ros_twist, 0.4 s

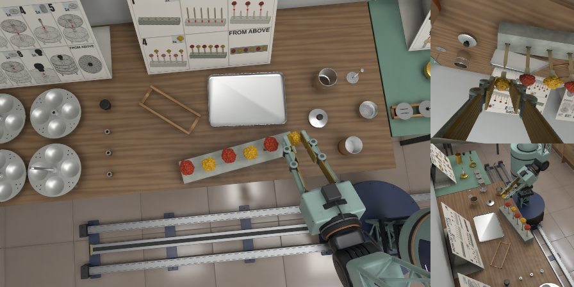R 555 -401 991, 14 -86 -49, 99 17 -1, 37. Base. Camera 789 -314 1807, -1 -13 -99, -99 10 0

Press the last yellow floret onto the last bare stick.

twist: {linear: {x: 0.001, y: -0.001, z: -0.034}, angular: {x: 0.02, y: 0.00, z: 0.00}}
gripper: {position: 0.034}
cmd_vel: {linear: {x: 0.000, y: 0.000}, angular: {z: 0.000}}
